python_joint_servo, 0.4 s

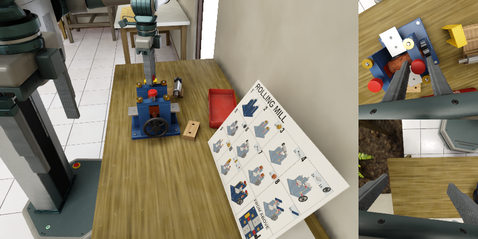R joints 11 108 7 125 -65 94 -145, 368 -477 1139, 0 0 -100, 0 100 0, 128. L joints 93 19 -87 117 94 -92 91, 472 5 997, 0 0 -100, 13 99 0, 38. Torso joints 704. Base. Camera 593 -789 1424, -1 79 -62, 100 2 0
right.servo_j([0.198, 1.888, 0.121, 2.185, -1.128, 1.645, -2.525])
right.gripper.move(0.128)
left.servo_j([1.623, 0.324, -1.521, 2.043, 1.640, -1.605, 1.588])
left.gripper.move(0.038)
torso.move(0.704)
base.move(0.000, 0.000, 0.000)

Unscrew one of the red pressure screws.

right.servo_j([0.199, 1.883, 0.116, 2.189, -1.135, 1.643, -2.522])
left.servo_j([1.592, 0.323, -1.494, 2.042, 1.626, -1.634, 0.539])
torso.move(0.707)
base.move(0.000, 0.000, -0.001)
